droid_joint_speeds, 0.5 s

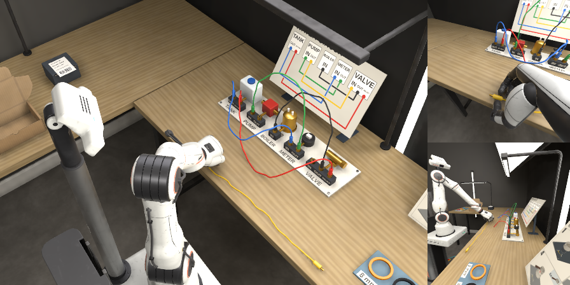R joints -45 -2 141 -110 6 153, 398 379 0, -8 44 -89, 99 11 -3, 9, tips 24 45 155, 25 89 157, 8 61 105, -14 57 94, -30 55 84. Torso joints 429. Base. Camera -172 -608 1373, 36 55 -75, 81 -58 -3

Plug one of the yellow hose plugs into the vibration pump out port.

[0.00, 0.01, 0.01, -0.31, 0.01, 0.31, 0.96, -0.001, 0.009, -0.001, 0.000, -0.007, 0.000, 0.000, 0.000, 0.000, 0.000, 0.000, 0.000, 0.000, 0.000, 0.000, 0.000, 0.000, 0.000, 0.000]
